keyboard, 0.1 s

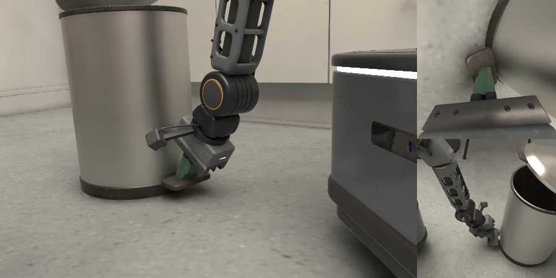R -50 212 686, -42 80 43, -57 -60 56, 0. Camera 259, -1 22 98, 100 5 0

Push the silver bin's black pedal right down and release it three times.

> f3
